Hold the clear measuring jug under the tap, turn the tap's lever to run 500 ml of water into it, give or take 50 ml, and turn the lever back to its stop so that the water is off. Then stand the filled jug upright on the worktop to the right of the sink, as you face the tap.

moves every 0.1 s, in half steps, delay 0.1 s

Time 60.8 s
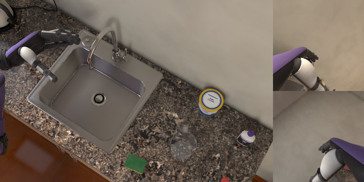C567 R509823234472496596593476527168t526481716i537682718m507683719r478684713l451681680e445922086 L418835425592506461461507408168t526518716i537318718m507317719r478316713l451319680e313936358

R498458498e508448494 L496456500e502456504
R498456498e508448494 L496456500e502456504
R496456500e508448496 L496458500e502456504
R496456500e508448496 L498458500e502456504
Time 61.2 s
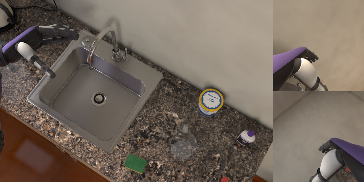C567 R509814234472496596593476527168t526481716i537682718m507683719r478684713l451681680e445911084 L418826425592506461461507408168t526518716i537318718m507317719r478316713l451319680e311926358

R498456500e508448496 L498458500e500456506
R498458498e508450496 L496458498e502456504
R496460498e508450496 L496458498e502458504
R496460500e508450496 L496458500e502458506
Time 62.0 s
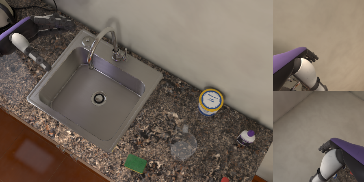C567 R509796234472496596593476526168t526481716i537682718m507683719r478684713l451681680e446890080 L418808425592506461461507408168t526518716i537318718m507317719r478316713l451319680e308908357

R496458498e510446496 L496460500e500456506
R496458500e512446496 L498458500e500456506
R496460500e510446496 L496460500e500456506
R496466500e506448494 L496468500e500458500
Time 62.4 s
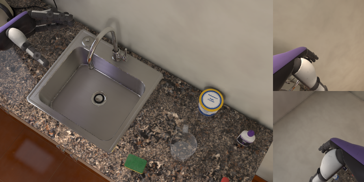C567 R509788234472497596593476526168t526481716i537682718m507683719r478684713l451681680e446879077 L418799425592506461461507408168t526518716i537318718m507317719r478316713l451319680e306898357

R496476498e506458494 L496476500e500468498
R496484498e510470496 L496484500e502480504
Re512484498 L496494500e504492508
Le508498510
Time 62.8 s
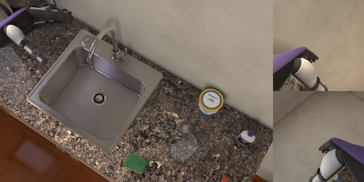C567 R509784233472497596593476526168t526481716i537682718m507683719r478684713l451681680e445874075 L418796425592506461461507408168t526518716i537318718m507317719r478316713l451319680e304894356

hold
hold
R496496500
hold
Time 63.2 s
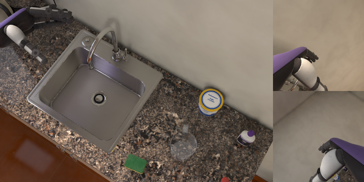C567 R509784234472497596593476526168t526481716i537682718m507683719r478684713l451681680e446874075 L418796425592506461461507408168t526518716i537318718m507317719r478316713l451319680e304894356

Li501500500r500504501
Li502500500m501500500r500543500l502518508
Li504500500m503500500r502594470l507569507
Lm504500500r504597425l512605469
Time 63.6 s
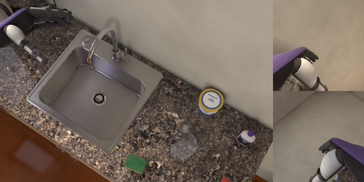C567 R509784234472497596593476526168t526481716i537682718m507683719r478684713l451681680e446874075 L418796425592506461461507408168t526519716i539318718m508317719r479373708l454351691e304894356

Lr502557410l509582425
Lr502515443l504534427
Lr501501480l501502465
Lr501500496l501500492
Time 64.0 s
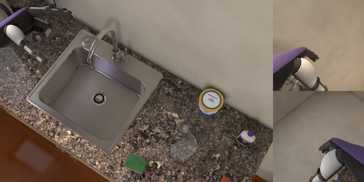C567 R509784234472496596593476526168t526481716i537682718m507683719r478684713l451681680e446874075 L418796425592506461461507408168t526519716i541318718m511317719r482430618l462433611e303894356

L500500498i500502501r500500497l501498493
L510510490t500495502i500505502m500503501r500499496
L524520480t500496501i500505501m500504500r500500499
L541534465500498500500t500496501m500504500
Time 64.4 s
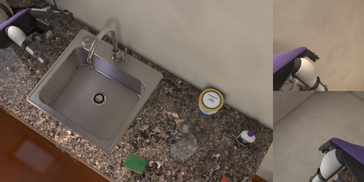C567 R509784234472497596593476526168t526481716i537682718m507683719r478684713l451681680e446874075 L421798423592506461461507408167t527515717i541325721m511320720r482430615l463431604e304895354

L553546455t500496501i501497499m500500499
L563554447498496502500t500488503i501496499m500503500r500499496l501500496
L567556445498494502500t500497500i501495498m500505500r500499500l501500500
L567558443498494502500i500497498m500505500
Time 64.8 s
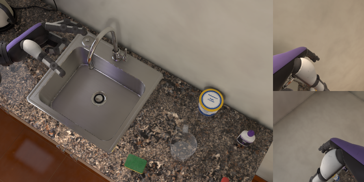C567 R509784234472497596593476526168t526481716i537682718m507683719r478684713l451681680e446874075 L435810412593507464463507407155t527507719i541328722m511324719r483430613l463431602e308902342

L567558443498494504500i500501498m500505500
L567558441498494506500i501500497m500505500r500500501
L567558441498492508500t500498499i501502497m500505500
L567558443498490508500t500496500e521512464
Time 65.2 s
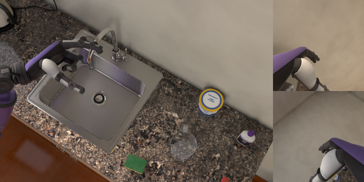C567 R509784234472497596593476526168t526481716i537682718m507683719r478684713l451681680e446874075 L451823401595510469469504405152t526509718i542332719m511330719r483429616l463431604e315908326

L569556441498488510500t500498500m500501500e490502488
L567560441498486512500t500494501i500503501m500504500r500500498l500500498e494498500
L565558439496484512500t500498500i500500501m500501500r499500500l500501500e524506488
L567560437496482514500m500499500r500500501e575518451
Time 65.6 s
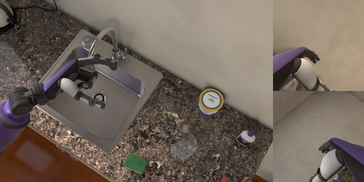C567 R509784234472497596593476526168t526481716i537682718m507683719r478684713l451681680e446874075 L467837389597517480480500402144t527503718i542333720m511334719r483430614l463432603e312909320

L567556437496482516500m500498500r500500501l501500501
L567554437496482518500i500500499
L565552439494482518500e619506414
L565550441494480518500e593498457
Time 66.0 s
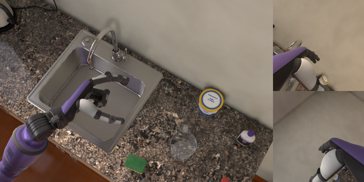C567 R509784234472497596593476526168t526481716i537682718m507683719r478684713l451681680e446874075 L482850377596528497498496400146t526505718i542332719m511332719r483430616l463432604e333913296

L567552441494478520500e578494497
L569554439494478520500e580492521
L573556437494480522500e591490539
L575558435492480522500e603484556
